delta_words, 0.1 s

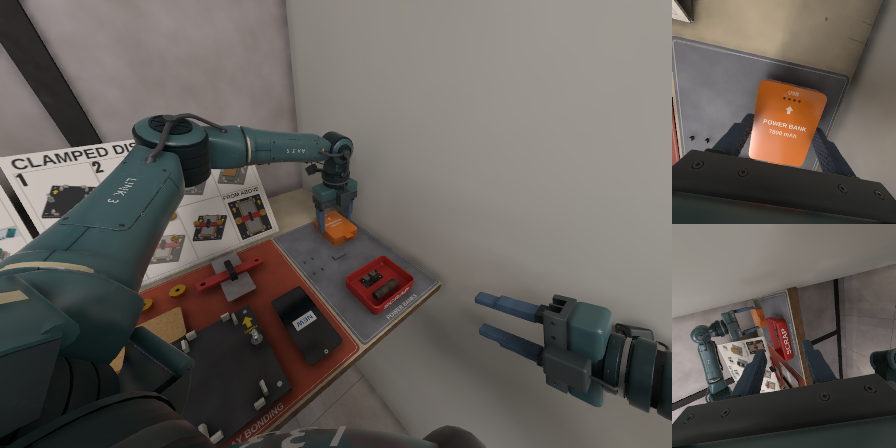R 239 323 202, -54 43 72, 27 90 -34, 50. L -3 363 517, -2 100 3, 81 0 59, 79. Base. Head 25 36. Camera 396, 0 58 81, 100 0 0

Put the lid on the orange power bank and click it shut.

R right 0 L left 1 down 4 away 1 tipnear 1 tipright 1 close 12 B500500500 E499500
